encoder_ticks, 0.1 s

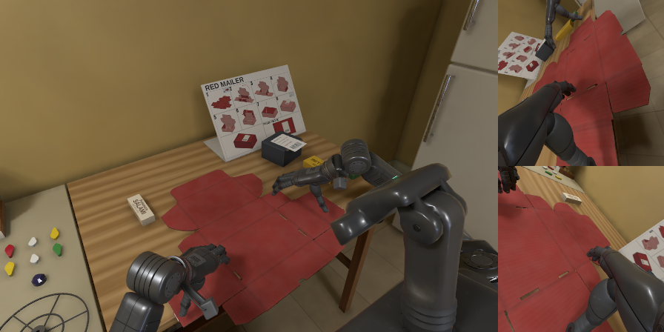R joints 79 45 -37 117 70 -86 22, 530 -147 890, 8 11 -99, 80 58 13, 96, tips 15 -32 111, 21 125 112, 4 125 112, -12 126 108, -30 122 87. L joints 64 57 -21 128 90 -86 -11, 445 200 868, 16 -1 -99, -42 91 -8, 96, tips 15 29 113, 21 -122 114, 4 -123 115, -13 -123 111, -28 -118 91. Torso joints 118. Base. Camera 31 328 1496, 70 -43 -57, -53 -85 -2
2951,2555,1628,3381,2849,1065,2299,96,15,-32,111,21,125,112,4,125,112,-12,126,108,-30,122,87,2779,2697,1805,3500,3067,1074,1928,96,15,29,113,21,-122,114,4,-123,115,-13,-123,111,-28,-118,91,118,0,0,2048

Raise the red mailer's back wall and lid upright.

2958,2499,1578,3347,2775,1077,2302,96,15,-33,110,21,126,111,4,126,111,-12,126,108,-30,122,87,2747,2709,1818,3507,3056,1102,1934,96,16,29,113,22,-123,114,4,-123,115,-13,-124,110,-28,-119,90,118,0,0,2048
